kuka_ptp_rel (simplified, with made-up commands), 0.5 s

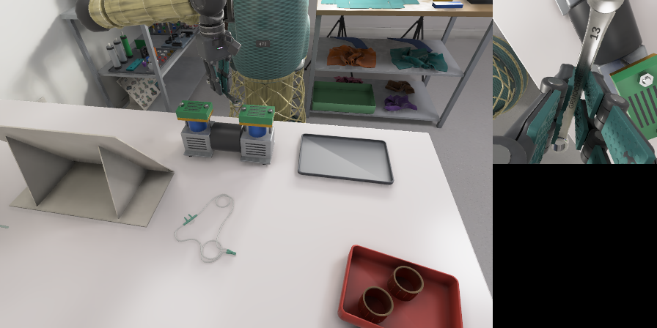R joints 103 38 95 107 104 100 -152, 681 -84 191, 0 0 -100, 67 -74 0, 13. Torso joints 433. Base. Camera 1403 111 603, -69 -13 -71, -13 99 -5

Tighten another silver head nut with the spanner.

PTP_REL {A1 -0.63, A2 0.50, A3 -0.24, A4 0.58, A5 -0.85, A6 -1.00, A7 -1.26}
GRIP(0.0)
